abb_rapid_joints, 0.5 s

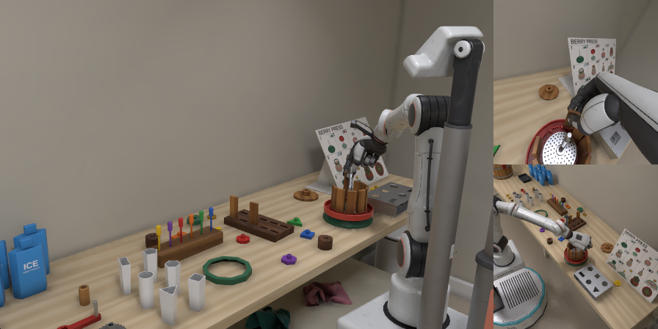R joints 43 6 104 18 36 -17, 588 -350 160, 28 22 -93, 68 -73 3, 3, tips 21 52 176, 33 77 178, 9 76 177, -14 60 80, -31 59 72. Torso joints 320. Base. Camera -536 1112 734, 73 -62 -29, -64 -77 2
MoveAbsJ [42.8,6.2,104.1,18.5,36.0,-17.2], vmax, fine, tool0;
g_MoveTo 3.4;
Set_thumb [21.2,51.9,175.8];
Set_index [33.2,76.9,177.6];
Set_middle [8.5,76.4,177.3];
Set_ring [-14.1,60.2,79.6];
Set_little [-31.0,59.0,72.4];
Set_torso [319.7];
Set_base [0.0,0.0,0.0];

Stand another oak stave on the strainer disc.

MoveAbsJ [42.5,6.3,104.8,18.8,34.6,-16.8], vmax, fine, tool0;
g_MoveTo 0.0;
Set_thumb [24.1,72.0,168.2];
Set_index [31.2,67.7,173.9];
Set_middle [7.8,66.7,172.7];
Set_ring [-14.3,60.6,79.2];
Set_little [-30.4,58.9,72.4];
